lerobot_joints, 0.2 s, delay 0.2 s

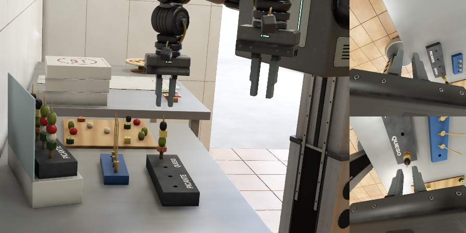R joints 103 12 -109 122 -70 2 -51, 407 -90 188, 0 1 -100, 94 -35 0, 20. L joints 131 43 -127 129 -66 19 -154, 421 300 299, 0 0 -100, 57 -82 0, 20. Torso joints 841. Camera 1108 1099 490, -51 -83 -24, -86 51 7
{"right_j1.pos": 103.2, "right_j2.pos": 12.1, "right_j3.pos": -108.7, "right_j4.pos": 122.2, "right_j5.pos": -69.5, "right_j6.pos": 2.4, "right_j7.pos": -51.3, "right_grip.pos": 18, "left_j1.pos": 131.5, "left_j2.pos": 42.6, "left_j3.pos": -126.6, "left_j4.pos": 129.3, "left_j5.pos": -66.3, "left_j6.pos": 18.7, "left_j7.pos": -154.2, "left_grip.pos": 18, "t1.pos": 841.0}

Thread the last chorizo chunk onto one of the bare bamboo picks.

{"right_j1.pos": 103.0, "right_j2.pos": 25.2, "right_j3.pos": -109.7, "right_j4.pos": 123.8, "right_j5.pos": -68.2, "right_j6.pos": -0.2, "right_j7.pos": -57.4, "right_grip.pos": 33, "left_j1.pos": 131.5, "left_j2.pos": 42.4, "left_j3.pos": -126.5, "left_j4.pos": 129.4, "left_j5.pos": -66.3, "left_j6.pos": 18.7, "left_j7.pos": -154.0, "left_grip.pos": 18, "t1.pos": 840.9}
